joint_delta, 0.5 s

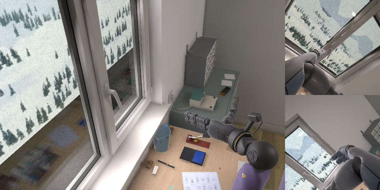R joints 91 40 -29 124 -108 70 -55, 402 -95 1464, 9 99 -7, 99 -10 -5, 83, tips 17 -11 104, 26 92 107, 7 92 107. L joints 61 85 25 112 87 -93 115, 313 469 1505, 79 -61 -10, -59 -79 18, 83, tips 17 11 104, 26 -130 85, 7 -130 85. Torso joints 380. Camera -132 911 1999, 75 -33 -58, -43 -90 -5

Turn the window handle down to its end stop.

R501500500501500500501500 L410377439560265593513500t500500500i500500499m500500499
